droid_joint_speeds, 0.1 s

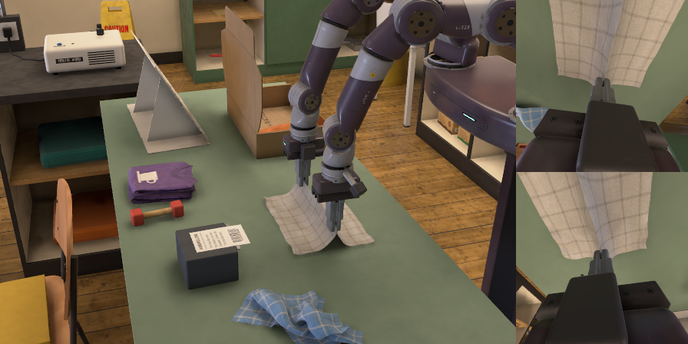R joints -9 47 34 76 -1 23 -80, 475 -123 56, 0 -1 -100, 100 1 0, 2. L joints -13 49 29 80 -2 22 -75, 470 94 57, 1 1 -100, -100 1 -1, 2. Torso joints 812. Base. Camera 917 1208 815, -21 -86 -47, -97 24 -1

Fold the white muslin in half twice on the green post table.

[0.00, -0.30, -0.01, 0.20, 0.01, 0.09, 0.03, 0.98, -0.01, -0.28, -0.02, 0.18, 0.01, 0.12, 0.00, 0.94, 0.000, 0.000, 0.000, 0.00]
